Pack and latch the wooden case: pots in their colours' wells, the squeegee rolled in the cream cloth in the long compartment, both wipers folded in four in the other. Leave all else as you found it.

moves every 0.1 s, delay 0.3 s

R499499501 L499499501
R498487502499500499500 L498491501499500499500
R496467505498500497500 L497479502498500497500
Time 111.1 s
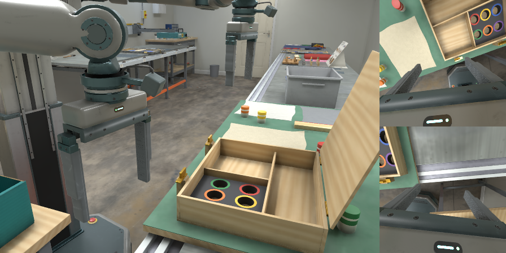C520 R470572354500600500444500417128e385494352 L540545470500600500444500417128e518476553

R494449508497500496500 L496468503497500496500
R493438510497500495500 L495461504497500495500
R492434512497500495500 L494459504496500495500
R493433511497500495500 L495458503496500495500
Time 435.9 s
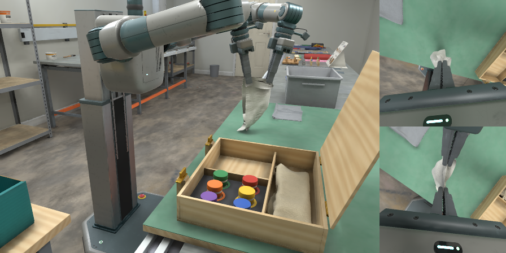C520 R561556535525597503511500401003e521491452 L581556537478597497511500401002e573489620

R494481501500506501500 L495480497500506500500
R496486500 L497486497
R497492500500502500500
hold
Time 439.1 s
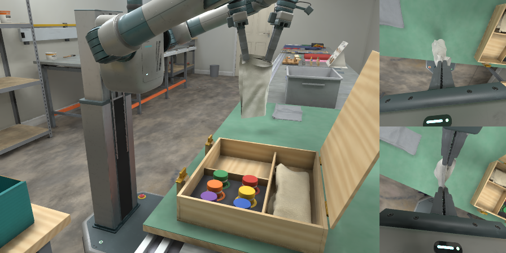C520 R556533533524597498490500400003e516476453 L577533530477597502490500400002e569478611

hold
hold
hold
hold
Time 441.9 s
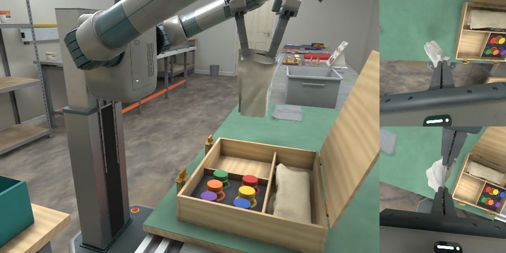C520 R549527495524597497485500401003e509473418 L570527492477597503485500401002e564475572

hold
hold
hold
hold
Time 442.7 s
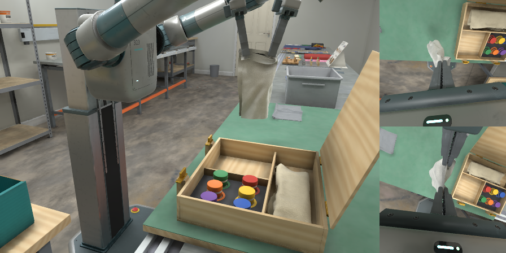C520 R549527496524597497485500401003e509473418 L570527493477597503485500401002e564475572

hold
hold
hold
hold
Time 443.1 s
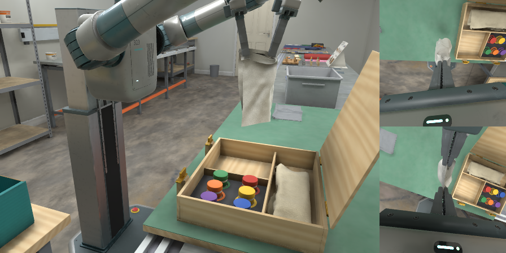C520 R549527496524597497485500401003e509473418 L570527493477597503485500401002e564475572

hold
hold
hold
hold
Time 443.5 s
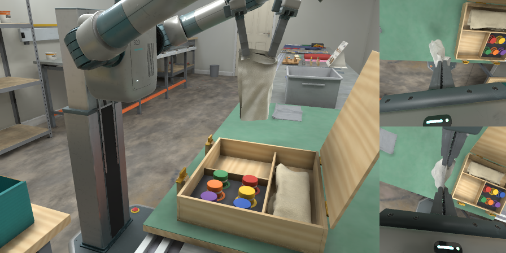C520 R549527496524597497485500401003e509473418 L570527493477597503485500401002e564475572

hold
hold
hold
hold
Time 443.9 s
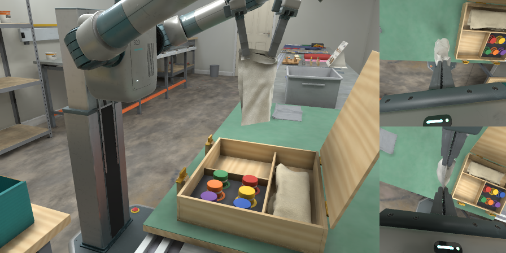C520 R549527496524597497485500401003e509473418 L570527493477597503485500401002e564475572

hold
hold
hold
hold
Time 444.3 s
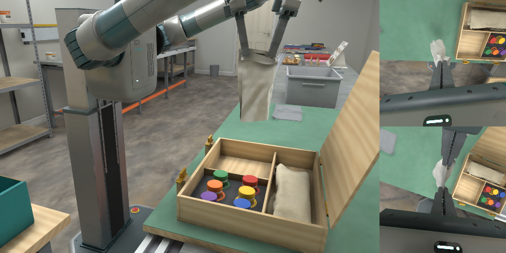C520 R549527496524597497485500401003e509473418 L570527493477597503485500401002e564475572

hold
hold
hold
hold
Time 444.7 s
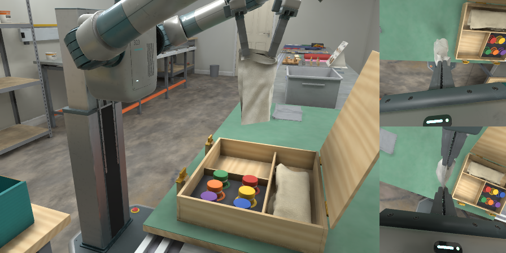C520 R549527496524597497485500401003e509473418 L570527493477597503485500401002e564475572

hold
B500500499
B500500491
B500500475
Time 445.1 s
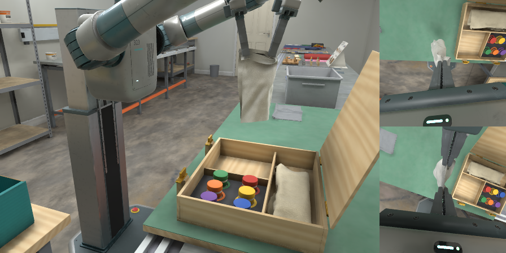C520 R549527496524597497485500401003e509473418 L570527493477597503485500401002e564475572

B500500458
B500499447
B500499446
B500499454
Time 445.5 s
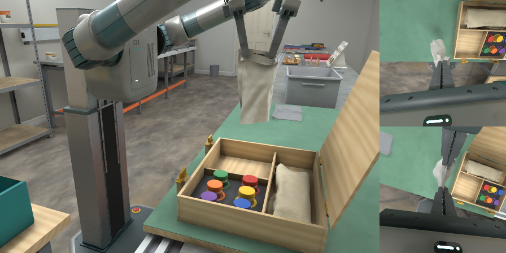C520 R547527488524597495479500402003e502473413 L567527484478597504479499402002e566475563

B500500470
hold
hold
hold
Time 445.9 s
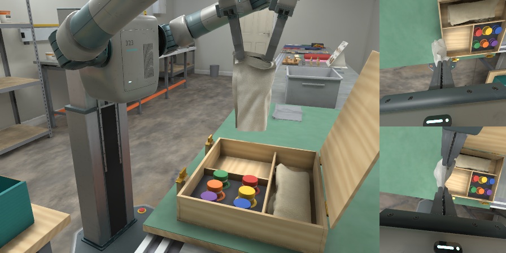C520 R540527472523597492466501406003e485473404 L559527464479597508466500406002e569475544

hold
hold
hold
hold
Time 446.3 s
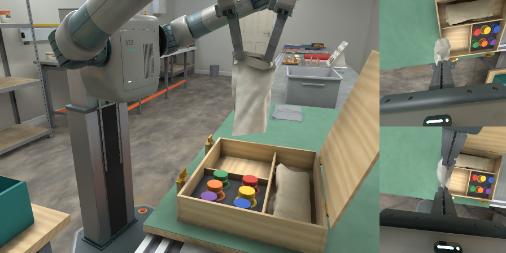C520 R540527473523597492466500406003e485473404 L560527466478597507466499406002e569475544

L499499501
hold
hold
hold
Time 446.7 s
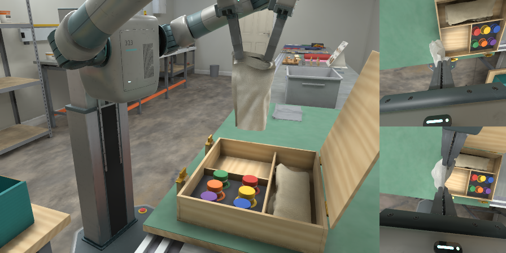C520 R540527472523597492466500406003e485473404 L559527465479597508466500406002e569475544

hold
hold
hold
hold
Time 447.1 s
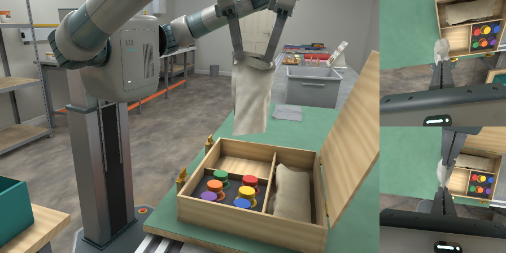C520 R540527472523597492466500406003e485473404 L559527465479597507466500406002e569475544

hold
hold
R496499494 L496499494
R493499488 L493499487
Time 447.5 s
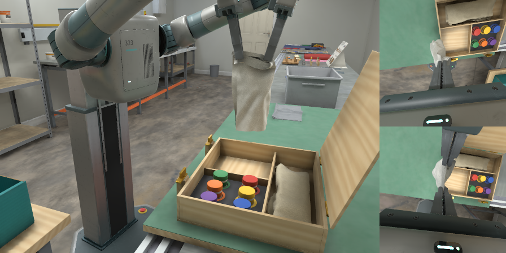C520 R540527472523597492466500406003e485473404 L559527465479597507466500406002e569475544

R490499480 L490499480
R487500475 L488499474
R485500470500501500500 L486500471500501499500
R484500468 L485500468
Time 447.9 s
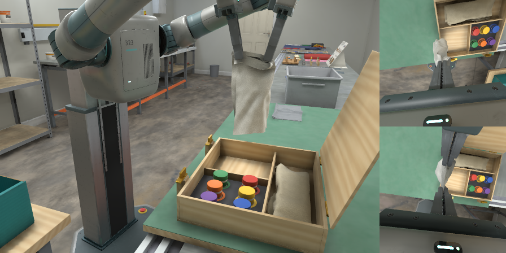C520 R539527470523597492466500406003e483473401 L558527462478597508466500406002e569475541

R484500467 L484501467
R483501466 L484501466
R483503466 L484503465e482503463
R483504466 L485504466e482504463
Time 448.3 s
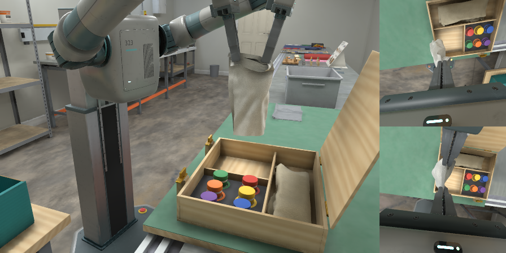C520 R535528458523597492465500406003e477476394 L554528451479597508465500406002e565476531

R484506467 L485506467e482506464
R485507469 L486507469e482507466
R486509472 L487509471e483509468
R487511475 L488511474e485510471
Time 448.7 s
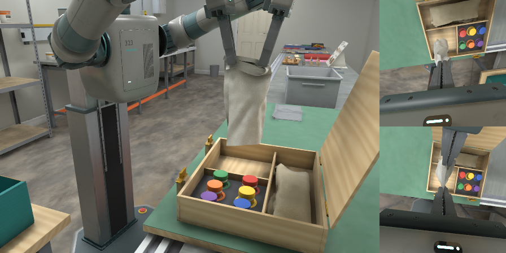C520 R530529449523597492465500406003e469479386 L550529442479597508465500406002e560476521

R489513478 L490513478e488512475
R490515481 L491515481e490512478
R492517485 L493517485e492512482
R494518488 L494519488
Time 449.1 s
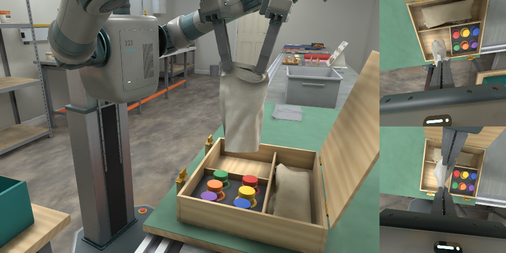C520 R527532440523597492465500406003e461483380 L546532433479597508465500406002e555479512

R495520492e492513492 L496520491
R496521494 L497521494
R497520496 L498520496
R497519498 L498520498
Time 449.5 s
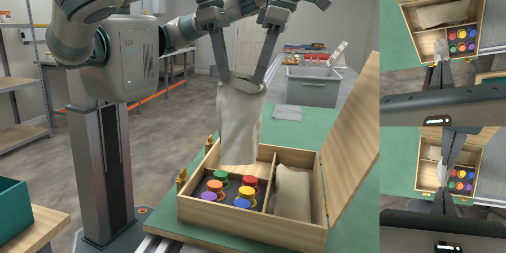C520 R525538435523597492465500406003e458488376 L544538428479597508465500406002e553482508

R498518500 L499518499
R498516500 L499515500
R499511501 L500510501
hold
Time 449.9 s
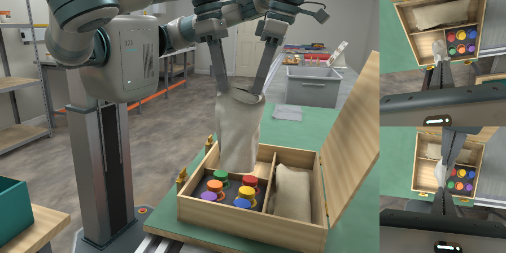C520 R524544434523597492465500406003e456491374 L543545426479597508465500406002e554486506

L500502502
hold
hold
hold
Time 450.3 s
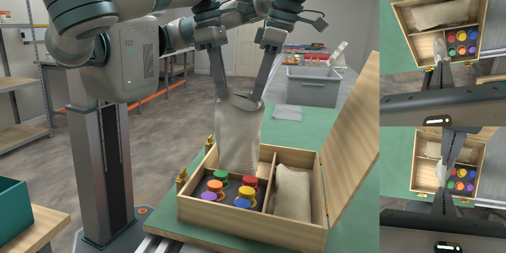C520 R524547433523597492465500406003e456493374 L543547426479597508465500406002e555487506

hold
hold
hold
hold
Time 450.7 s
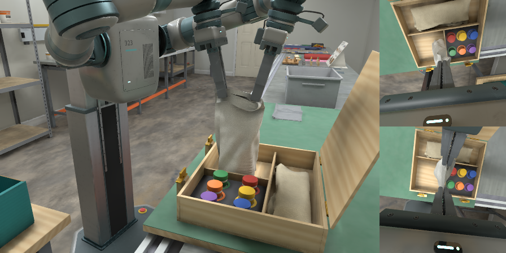C520 R524548433523597492465500406003e456493374 L543548426479597508465500406002e555487506

hold
hold
hold
hold
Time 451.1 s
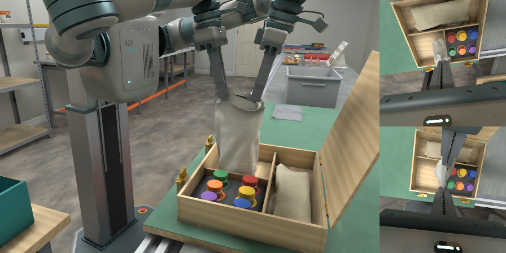C520 R524548433523597492465500406003e456493374 L543548426479597508465500406002e555487506

hold
hold
hold
hold
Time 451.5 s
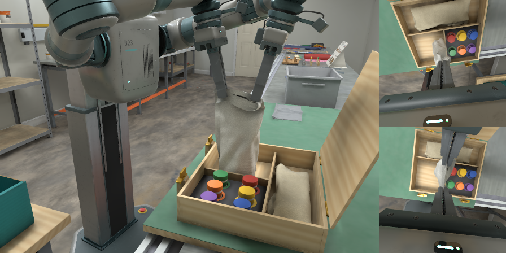C520 R524548433523597492465500406003e456493374 L543548426479597508465500406002e555487506

R501500506 L501499506
R502501510 L503501510
R504502514 L505502514
R505504517 L506504517
R506505518 L506505518
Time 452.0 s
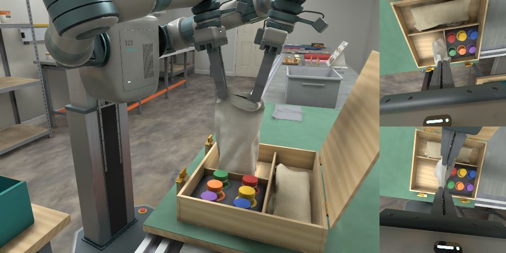C520 R524548434523597492465500406003e457493374 L543548427479598508465500406002e555487507

R506507520 L506506519
R506508520 L507508520
R506510522 L507509521
R507511522 L508511522
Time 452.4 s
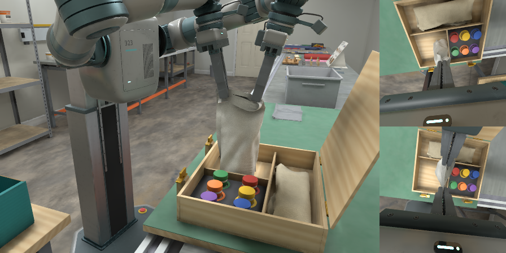C520 R526549438523597491465500406003e462493376 L545549431479598508465500406002e559488512

R507513523e520502511 L508513523
R507515523e521504512 L508515523
R507517523 L508517523
R507518523 L508519523e513508518
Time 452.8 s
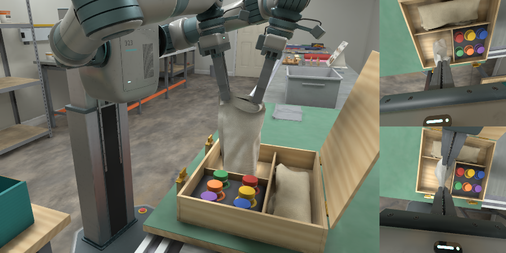C520 R528553444523597491465500406003e468494380 L547552437479598508465500406002e564489518

R507520523 L508520523
R507521523 L508521523
R507522523 L508522523
R507523522 L508523522
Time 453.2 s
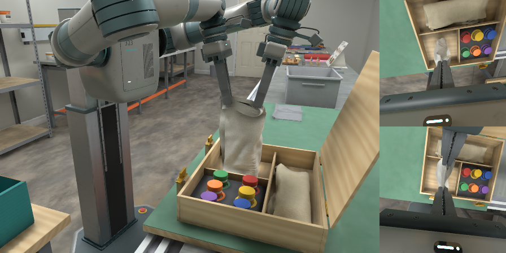C520 R531559452523597491465500406003e475496384 L550559444479598508465500406002e568491525

R507523521 L508523521
R506524520 L507524520
R506524519 L506523519
R505523519 L506523518
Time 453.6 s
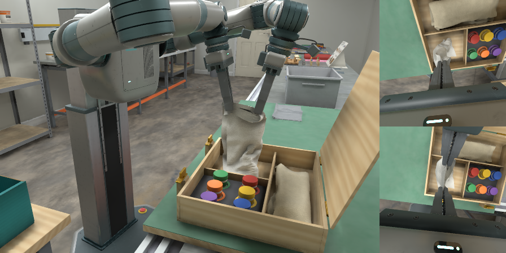C520 R533565457523597491465500406003e481500388 L552565450479598508465500406002e572494531

R505522518 L506522518
R504522517 L505522517
R505521516 L505520516e506511511
R504519514 L505519514e505509510
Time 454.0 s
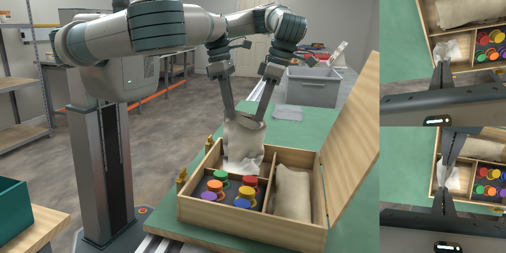C520 R535572463523597491465500406003e487504392 L554572456479597508465500406002e575498536

R504518513 L504518514
R503516512 L504516512
R503515511 L503515511
R502513510 L503513510
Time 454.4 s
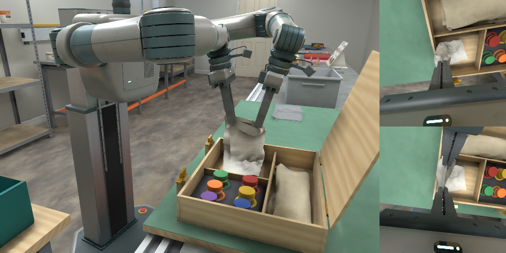C520 R537579468523597492465500406003e491508395 L556579461479597508465500406002e576501540

R502511508 L503511509
R501507506
hold
R499501502
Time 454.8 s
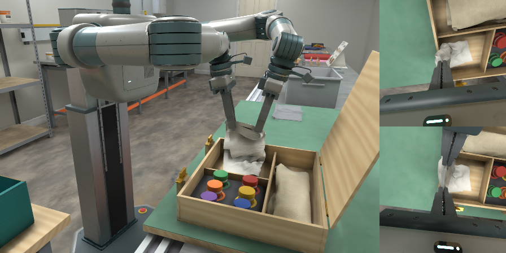C520 R538584471523597491465500406003e494512398 L557584464479597508465500406002e578504543

hold
hold
R498490499 L499490499
R497480497 L498480497
